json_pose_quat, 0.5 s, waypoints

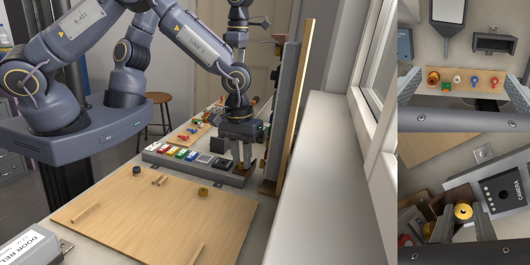R 581 -15 808, 15 0 -99, -94 32 -14, 24. L 461 245 1003, 0 0 -100, 0 -100 0, 110. Base. Camera 721 -601 1149, -38 83 -40, 90 43 3
{"right": {"position": [0.581, -0.015, 0.808], "rotation": [0.062, -0.582, 0.810, -0.042], "gripper": 0.024}, "left": {"position": [0.461, 0.245, 1.003], "rotation": [0.000, 1.000, 0.000, -0.001], "gripper": 0.110}, "base": [0.000, 0.000, 0.000]}

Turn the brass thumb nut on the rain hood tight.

{"right": {"position": [0.581, -0.015, 0.807], "rotation": [0.046, -0.817, 0.571, -0.063], "gripper": 0.029}}
